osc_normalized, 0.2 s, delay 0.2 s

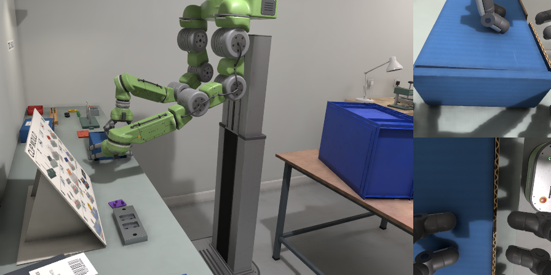R 463 -57 52, 11 0 -99, -99 -2 -11, 44, tips 18 -30 130, 18 30 130, -18 30 130, -18 -30 130. L 515 39 35, 1 -88 -47, -100 -1 0, 126, tips 19 82 142, 18 -81 143, -18 -80 144, -18 80 143. Base. Camera 683 1350 505, -40 -87 -29, -92 40 5

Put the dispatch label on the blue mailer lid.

[-0.002, 0.003, 0.105, 0.000, 0.000, 0.000, 0.31, 0.000, 0.000, 0.000, 0.000, 0.000, 0.000, 0.000, 0.000, 0.000, 0.000, 0.000, 0.000, -0.004, 0.118, 0.064, 0.000, 0.000, 0.000, -1.00, 0.000, 0.000, 0.000, 0.000, 0.000, 0.000, 0.000, 0.000, 0.000, 0.000, 0.000, 0.000, 0.000, 0.000, 0.000]
